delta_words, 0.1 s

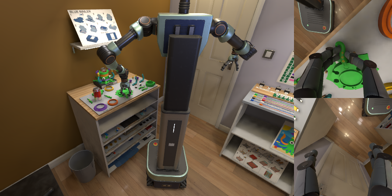R 834 547 1403, 0 100 0, -100 0 5, 126, tips 0 -75 146, 12 74 147, -12 74 147. L -186 731 1184, 5 100 1, -100 5 -4, 8, tips 0 12 145, 12 -13 146, -12 -14 146. Base. Camera 1625, 1 54 84, 100 -1 0

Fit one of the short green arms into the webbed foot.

R right 0 L right 0 tipaway 0 open 3t500502500i500498500m500498500 B500500500
